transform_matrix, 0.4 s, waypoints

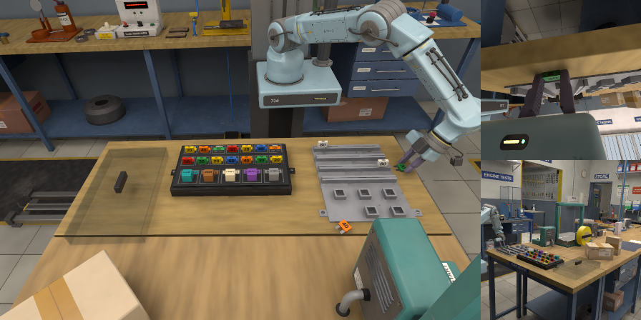R 587 308 875, 3 -48 -88, 100 8 0, 26. Base. Camera 1219 -158 1485, -75 -3 -66, 0 100 -5
matrix: -0.067 0.997 0.035 0.587 0.877 0.076 -0.475 0.308 -0.476 -0.001 -0.879 0.875; gripper: 0.026
base: 0.000 0.000 0.000

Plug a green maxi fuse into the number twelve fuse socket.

matrix: 0.009 0.999 0.037 0.584 0.924 0.006 -0.381 0.290 -0.381 0.038 -0.924 0.930; gripper: 0.016
